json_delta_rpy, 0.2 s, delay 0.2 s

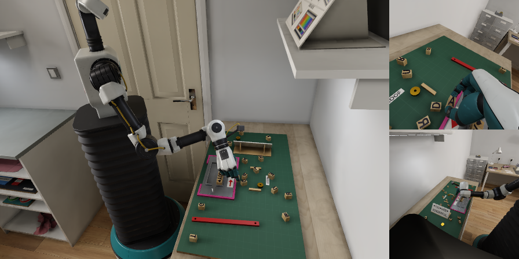R 451 -497 72, 32 -11 -94, -31 -95 0, 10, tips 15 29 124, 15 64 125, 7 45 63, -10 43 56, -22 42 51. Base. Camera 118 -1195 789, 20 83 -52, 96 -28 -9

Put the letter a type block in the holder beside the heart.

{"arm": {"position": {"x": -7.6, "y": 25.5, "z": 0.2}, "rotation": {"roll": 0.3, "pitch": 0.2, "yaw": 19.1}, "grip": 0.00}}
